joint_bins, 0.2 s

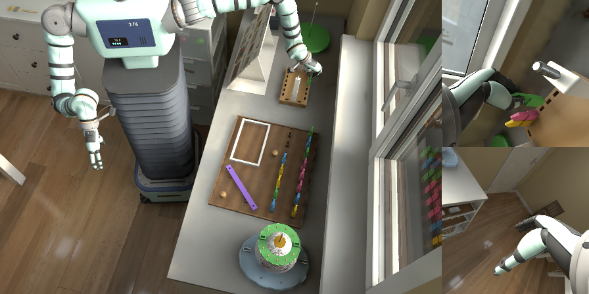R joints 33 14 -24 116 57 -135 87, 456 -100 293, 0 0 -100, 100 0 0, 81, tips 13 -10 103, 18 89 104, 3 90 105. L joints -53 98 -32 86 11 -27 153, -18 750 129, -24 7 -97, -30 -96 0, 3, tips 12 -29 104, 17 -44 105, 3 -45 105. Torso joints 367. Base. Camera 1122 331 1405, -52 -1 -85, 3 100 -3

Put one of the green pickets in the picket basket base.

128 129 127 128 127 130 127 255 128 128 128 128 128 128 128 128 128 130 121 121 122 110 130 140 0 128 128 128 128 128 128 128 128 128 129 128 128 128
